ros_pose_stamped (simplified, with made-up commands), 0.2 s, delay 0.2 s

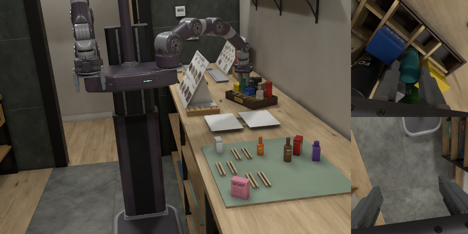R 305 -165 317, 0 0 -100, 0 100 0, 94. L -265 660 106, -9 8 -99, -66 -75 0, 33. Base. Camera 1823 11 705, -93 10 -34, 13 99 -7
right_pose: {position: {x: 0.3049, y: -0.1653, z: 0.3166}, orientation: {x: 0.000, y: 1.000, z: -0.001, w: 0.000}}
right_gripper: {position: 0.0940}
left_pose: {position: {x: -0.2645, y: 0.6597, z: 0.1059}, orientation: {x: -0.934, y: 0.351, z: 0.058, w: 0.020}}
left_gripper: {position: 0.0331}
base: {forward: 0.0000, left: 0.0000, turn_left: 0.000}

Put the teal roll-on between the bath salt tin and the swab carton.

right_pose: {position: {x: 0.3051, y: -0.1654, z: 0.3166}, orientation: {x: 0.000, y: 1.000, z: -0.001, w: 0.000}}
left_pose: {position: {x: -0.2648, y: 0.6594, z: 0.1056}, orientation: {x: -0.934, y: 0.351, z: 0.058, w: 0.020}}
left_gripper: {position: 0.0472}
base: {forward: -0.0001, left: 0.0000, turn_left: 0.000}
